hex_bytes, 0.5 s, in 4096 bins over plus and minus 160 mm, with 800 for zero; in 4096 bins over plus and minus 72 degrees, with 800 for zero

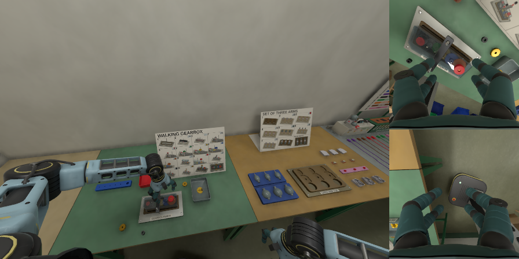R 291 651 70, 0 100 -1, 13 0 -99, 41, tips 19 -29 131, 19 28 131, -19 28 131, -19 -29 131. L -154 661 285, 4 100 -6, 71 1 70, 66, tips 18 39 131, 19 -43 131, -19 -43 131, -19 43 131. Base. Camera 779, 0 66 76, 100 0 0

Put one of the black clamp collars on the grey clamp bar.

800800800800800800A0F8008008008008008008008008008008008008948A683D83F80CBB2C0E8007628018008DF8018008DA801800726801800800800
